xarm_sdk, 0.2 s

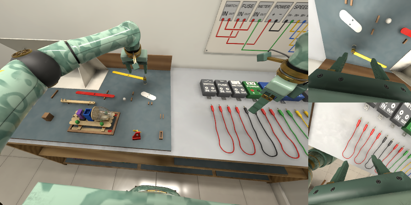R 423 -332 191, 0 -1 -100, 68 -73 0, 69. L 643 136 136, 27 1 -96, -5 100 0, 70. Base. Camera 143 7 514, 62 6 -78, 9 -100 0
right.set_servo_cartesian([423.1, -332.4, 191.0, 179.7, 0.4, 42.8])
right.set_gripper_position(537)
left.set_servo_cartesian([642.9, 136.4, 135.6, -179.7, 16.0, -177.3])
left.set_gripper_position(538)
base.move(0.0, 0.0, 0.0)

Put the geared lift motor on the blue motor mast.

right.set_servo_cartesian([423.0, -332.6, 190.9, 179.8, 0.4, 42.8])
left.set_servo_cartesian([675.6, 118.1, 123.8, -180.1, 19.0, -165.4])
base.move(0.0, -0.1, 0.0)
